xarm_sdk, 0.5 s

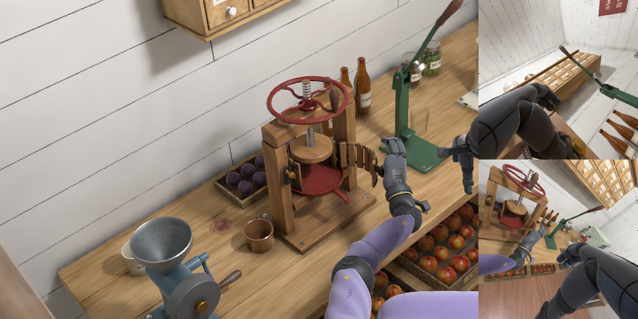R 490 10 426, 0 0 -100, 100 0 0, 83, tips 17 -11 104, 26 92 107, 7 92 107. L 790 150 231, 89 40 -24, -32 15 -94, 77, tips 12 8 104, 26 -85 107, 7 -85 107. Camera -562 237 1322, 77 17 -62, 11 -98 -13
right.set_servo_cartesian([489.5, 10.5, 425.8, -179.9, 0.1, 89.9])
right.set_gripper_position(850)
right.move_thumb(16.7, -10.8, 104.2)
right.move_index(26.3, 91.7, 106.6)
right.move_middle(7.2, 91.7, 106.6)
left.set_servo_cartesian([790.0, 150.0, 230.8, -104.5, 15.0, -69.6])
left.set_gripper_position(797)
left.move_thumb(12.0, 7.7, 104.4)
left.move_index(26.3, -85.3, 106.5)
left.move_middle(7.2, -85.3, 106.5)

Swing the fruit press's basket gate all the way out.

right.set_servo_cartesian([490.1, 9.8, 425.6, -179.9, 0.1, 90.0])
left.set_servo_cartesian([755.7, 136.4, 232.8, -104.0, 14.8, -69.6])
left.set_gripper_position(850)
left.move_thumb(19.7, 10.8, 104.5)
left.move_index(26.3, -92.3, 106.6)
left.move_middle(7.2, -92.3, 106.6)
